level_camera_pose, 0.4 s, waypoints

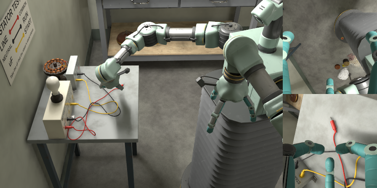R -164 1078 1221, 3 80 60, -11 60 -79, 24, tips 0 -20 133, 18 10 133, -17 10 133. L 245 734 680, 0 100 0, -29 0 96, 142, tips 0 82 147, 71 -41 147, -71 -41 147. Base. Camera 1160, -1 69 73, 100 2 0
R459770555503580560489560421024t500500500i500500500m500500500 L561683420500600500471500596142t500500500i500500500m500500500 B500500500

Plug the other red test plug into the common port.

R465785568533582547453557433024i500500499m500500499
